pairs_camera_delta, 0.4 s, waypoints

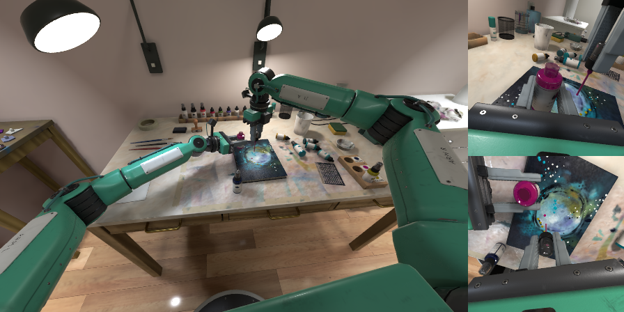R 88 -79 633, 0 75 66, 77 -42 48, 22. L 37 -73 701, 88 -17 45, 46 57 -68, 32. Base. Camera 498, 0 -75 -66

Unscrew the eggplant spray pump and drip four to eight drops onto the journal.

R: position x=+3 y=+1 z=-1 grip=-22 | L: position x=+0 y=+0 z=+0 grip=-10 | base forward=+0 left=+0 turn_left=+0.0
